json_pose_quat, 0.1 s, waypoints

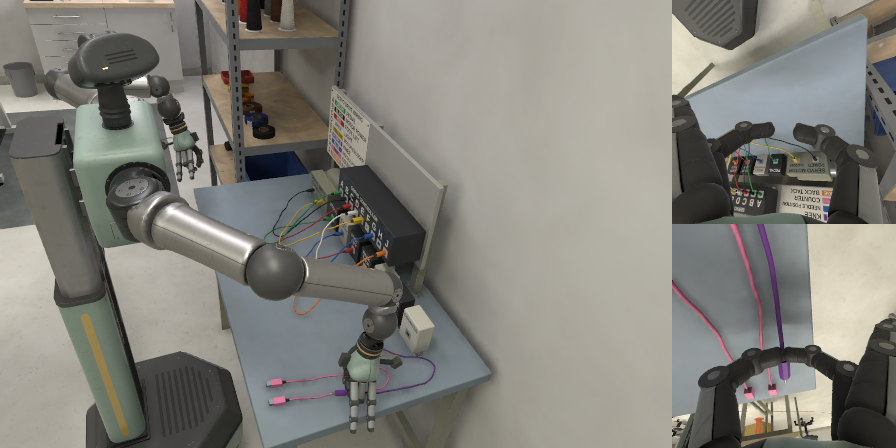R 452 -537 39, -24 -5 -97, -15 -98 8, 0, tips 0 -10 129, 23 99 133, 0 7 130, -23 103 129. L 266 440 155, 28 -27 -92, 52 85 -9, 18, tips 0 19 129, 23 -101 131, 0 -17 130, -23 -96 135. Base. Camera 99 -1102 1020, 36 73 -59, 92 -39 8
{"right": {"position": [0.452, -0.537, 0.039], "rotation": [0.033, 0.989, -0.081, -0.120], "gripper": 0.000, "thumb": [0.000, -0.010, 0.129], "index": [0.023, 0.099, 0.133], "middle": [0.000, 0.007, 0.130], "ring": [-0.023, 0.103, 0.129]}, "left": {"position": [0.266, 0.440, 0.155], "rotation": [0.173, 0.258, 0.946, -0.095], "gripper": 0.018, "thumb": [0.000, 0.019, 0.129], "index": [0.023, -0.101, 0.131], "middle": [0.000, -0.017, 0.130], "ring": [-0.023, -0.096, 0.135]}, "base": [0.000, 0.000, 0.000]}

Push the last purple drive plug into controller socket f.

{"right": {"position": [0.450, -0.525, 0.071], "rotation": [0.024, 0.983, -0.142, -0.118], "thumb": [0.000, 0.002, 0.120], "index": [0.023, 0.103, 0.129], "middle": [0.000, -0.014, 0.115], "ring": [-0.023, 0.104, 0.129]}, "left": {"position": [0.266, 0.441, 0.154], "thumb": [0.000, 0.018, 0.128], "index": [0.023, -0.103, 0.128], "middle": [0.000, -0.017, 0.131], "ring": [-0.023, -0.101, 0.131]}, "base": [0.000, 0.000, 0.001]}
